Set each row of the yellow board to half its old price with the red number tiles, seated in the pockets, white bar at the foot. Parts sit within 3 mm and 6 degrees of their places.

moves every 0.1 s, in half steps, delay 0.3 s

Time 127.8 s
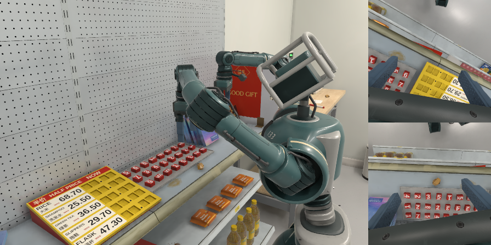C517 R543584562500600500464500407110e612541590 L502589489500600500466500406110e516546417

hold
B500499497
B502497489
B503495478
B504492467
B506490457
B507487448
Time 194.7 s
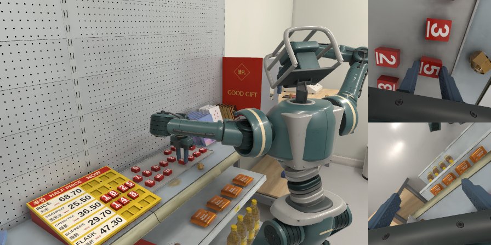C517 R632579611500600500407500462110e700536580 L493653575500600500580500440035e478582503

L463474421495408493500
L466482427498408493500
L468486431498406493500
L468488434500406492500
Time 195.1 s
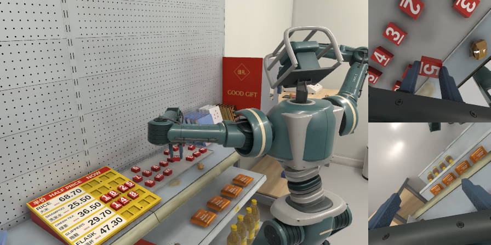C517 R632579611500600500407500462110e700536580 L487644561504600499599496489035e478584489

L470490438501408493500
L470492441503406494500
L470494441503408494500e533540436
L467494438505408494500e536544441
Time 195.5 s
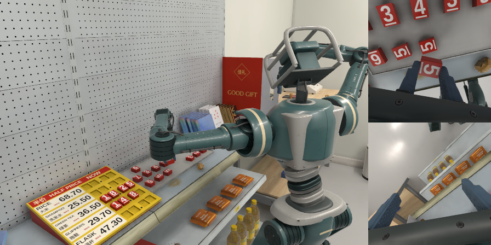C517 R632579611500600500407500462110e700536580 L479641544509599505577490563035e483592468

L465494440507406495500e541544442
L465496437505406497500e544540445
L464496435505408497500e543540455
L459500429507408498500
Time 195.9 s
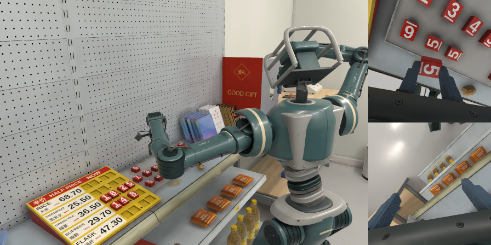C517 R632579611500600500407500462110e700536580 L472640531506599514516485598035e491601454

L459502426507412501500
L462504429504422501500e542528468
L464504435503434503500
L470506449503452503500
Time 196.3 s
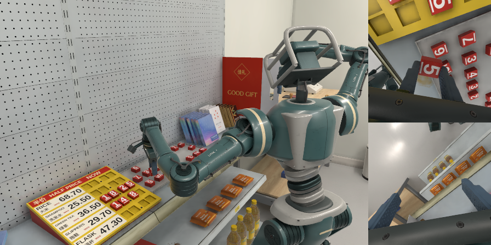C517 R632579611500600500407500462110e700536580 L464639518496598520456481588035e499608446

L479506463501470501500
L490504481500486500500
L497502495
hold
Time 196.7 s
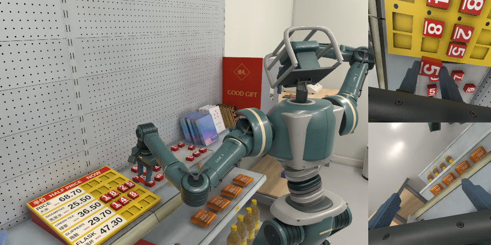C517 R632579611500600500407500462110e700536580 L457641504486597518422477558035e508613439

hold
L494514497
L489530498
L487536496e504510501
L490534496
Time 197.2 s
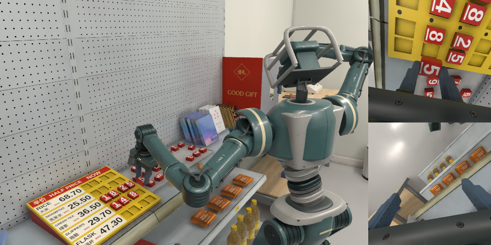C517 R632579611500600500407500462110e700536580 L456641504486597518421478557035e508613439

L491526498
L496518499
L500512497
L501508496
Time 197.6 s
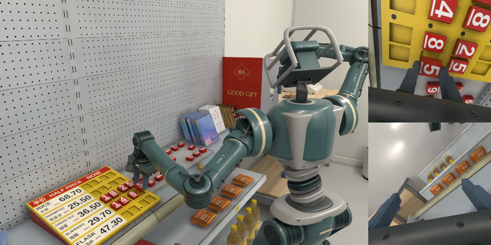C517 R632579611500600500407500462110e700536580 L454649503486597518421478557035e509614439

L500506497496500499500
L499506501491500498500
L497508503489500498500
L499506504489498498500
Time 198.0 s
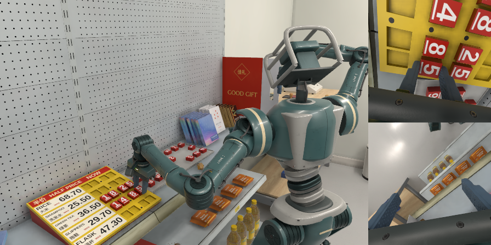C517 R632579611500600500407500462110e700536580 L453651502486597518421478558035e509614438

L500502503493498499500
hold
hold
L500500500500500500515
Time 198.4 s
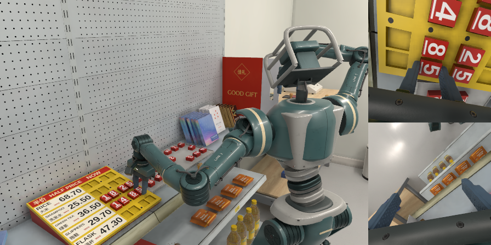C517 R632579611500600500407500462110e700536580 L453652503487599510420484558035e506611440

hold
hold
hold
hold
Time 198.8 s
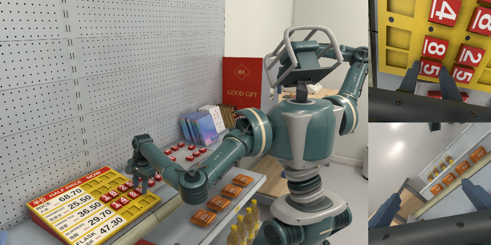C517 R632579611500600500407500462110e700536580 L453652503487599509420484558043e506611440

hold
L504480504
L509460514e489500509
L521460551499500499500
L532470593497500497500
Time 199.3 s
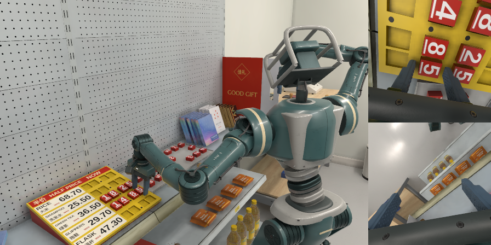C517 R632579611500600500407500462110e700536580 L453652503487599509420484558050e506611440

L536482615497498495500
L537492624497498495500
L537500627495498493500
L537504627497498492500
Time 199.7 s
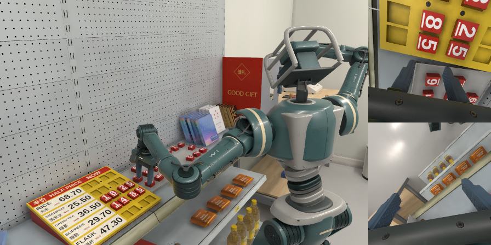C517 R632579611500600500407500462110e700536580 L458644517488599508420486558050e495604449

L535508625497498492500
L535510625497498492500
L537514627498498493500e475440630
L537516624498498493500
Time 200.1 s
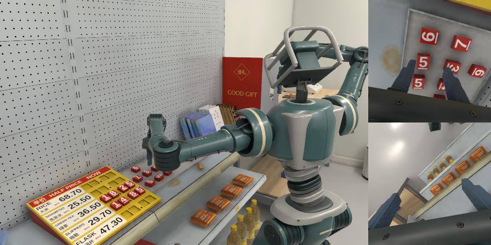C517 R632579611500600500407500462110e700536580 L467644545493600504418492557050e481590472

L532514617500498494500
L532516606498500496500
L523514582500500497500
L514510553
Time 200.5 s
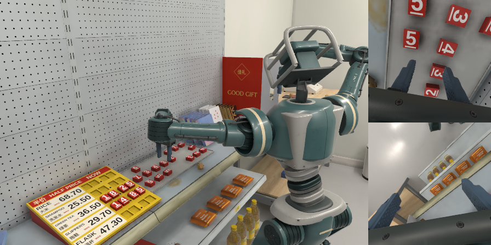C517 R632579611500600500407500462110e700536580 L474647572498600500417499556050e478580501

L506504527
L500500508501500499500
hold
hold
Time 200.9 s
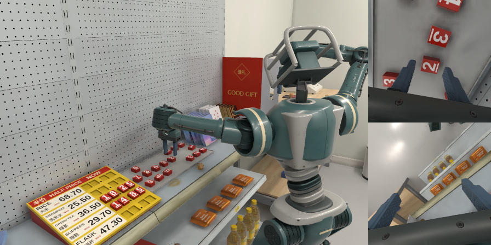C517 R632579611500600500407500462110e700536580 L479650587500600499417500556050e480579515

L501516501501500501500
L502530504
L500534503
L499530501500498500493
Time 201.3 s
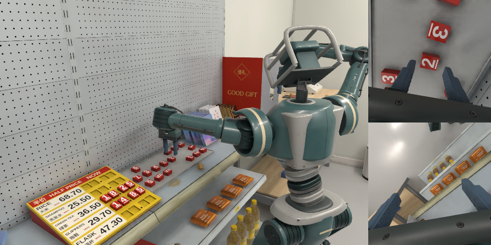C517 R632579611500600500407500462110e700536580 L479650588500600500417500556050e480579515

L500520500
L500510500
hold
hold
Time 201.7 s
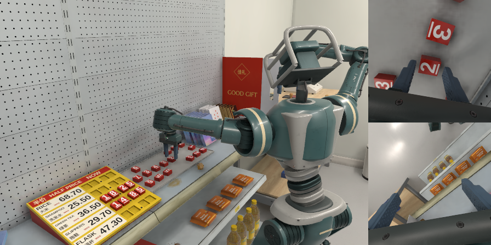C517 R632579611500600500407500462110e700536580 L479657588500600500416500555043e480582516

L500500500500502500482
hold
hold
hold
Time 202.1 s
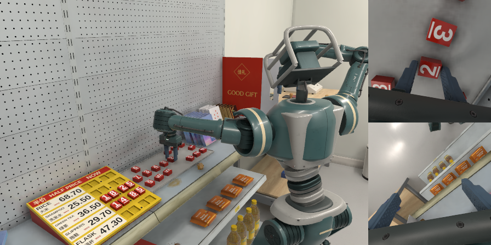C517 R632579611500600500407500462110e700536580 L479658588500600500417500555038e480582516

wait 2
L498478496e501484493
L496456483500504500500
L487450446500524500500
L476458406497548497500
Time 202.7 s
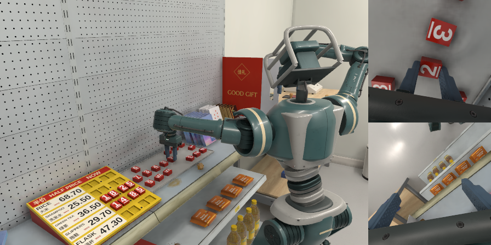C517 R632579611500600500407500462110e700536580 L479657588500600500417500556035e480581516

L469468384496568496500
L469476379496580496500
L469482379493586496500
L469486381490590496500
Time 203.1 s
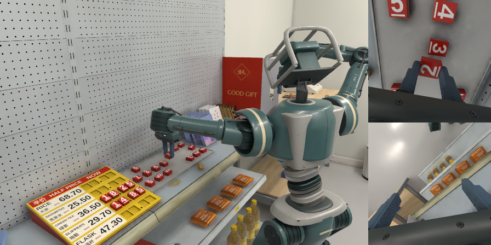C517 R632579611500600500407500462110e700536580 L475647573501600499434501575035e478581497

L469490387491592498500
L471492391491592498500
L471492394490590499500
L470494395490590502500
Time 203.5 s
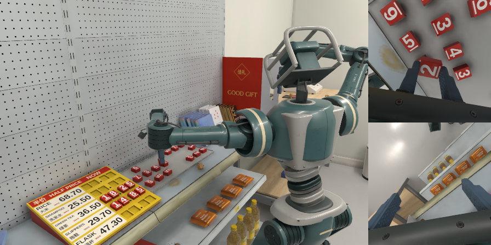C517 R632579611500600500407500462110e700536580 L470644550503600494485506599035e479587480

L469496397490590505500e540550431
L470496398490590505500e547542429
L472498400493590505500e556512422
L470500395492592506500e566498417
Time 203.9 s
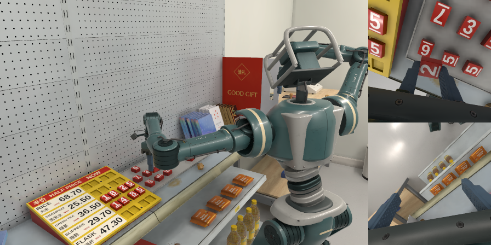C517 R632579611500600500407500462110e700536580 L463642524496599488558512580035e488599458

L467498393493590507500e574504424
L467500393496588507500e584496424
L467502390496586507500e584488433
L470502390496580507500e580500446
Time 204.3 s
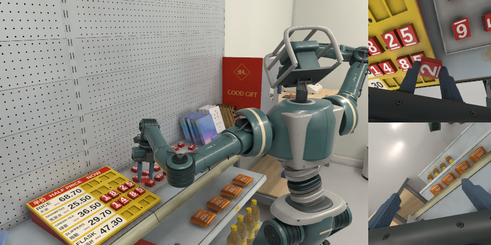C517 R632579611500600500407500462110e700536580 L456642502484598490595518524035e502601441

L473504401499566507500e565508464
L475506416500552506500e547510477
L482508436500536503500e530508487
L488506457499524501500e517504493
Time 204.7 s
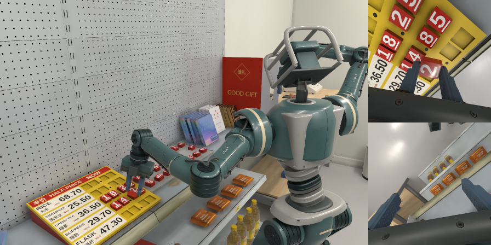C517 R632579611500600500407500462110e700536580 L449642478477597501591522465035e520601428

L495504479499512501500
hold
L500500500
hold
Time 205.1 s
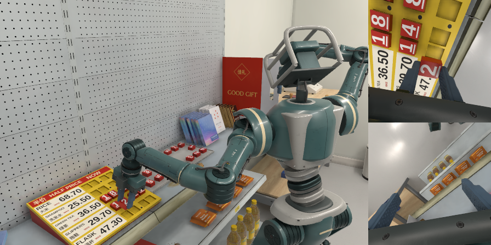C517 R632579611500600500407500462110e700536580 L446643465476597508579524443035e524602426

L500502500
L503514508499500499500
L505526515497500497500
L505534515
L502534513
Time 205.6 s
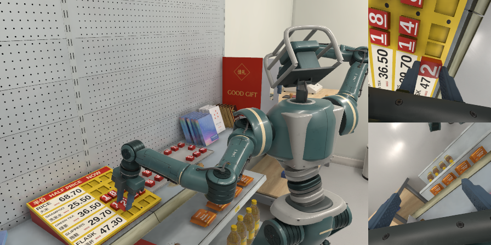C517 R632579611500600500407500462110e700536580 L446644465476597508579524443035e524602426

L500526508
L500518506e497510503
L503512503
L504508501
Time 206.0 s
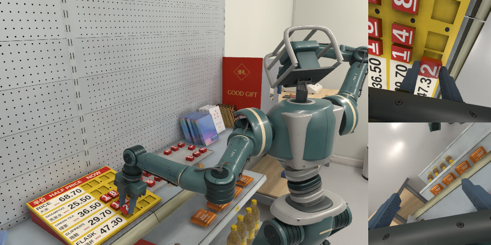C517 R632579611500600500407500462110e700536580 L446651468477597506579523443035e524603427

L503506500501500496500
L500506500502502491500
L497508500502502489500
L497508500501502487500
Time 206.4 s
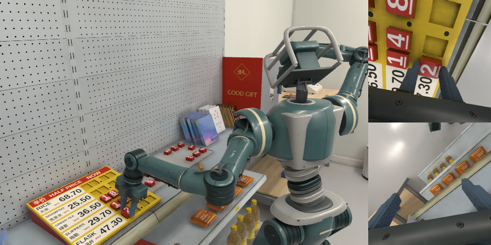C517 R632579611500600500407500462110e700536580 L447653469477597507579523443035e523604427

L497504500
hold
L500500500
hold
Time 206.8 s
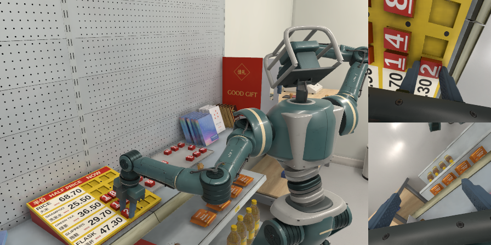C517 R632579611500600500407500462110e700536580 L446655469485599508580517442035e520603429

L500500500500500500515
hold
hold
hold
hold
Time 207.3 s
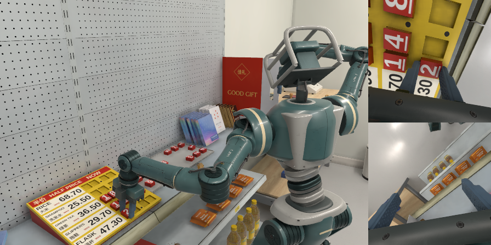C517 R632579611500600500407500462110e700536580 L446655469485599508580517442039e520603428

hold
L504480504
L514462515e501496499
L530460551500498497500e492496503
L545468588e481496510
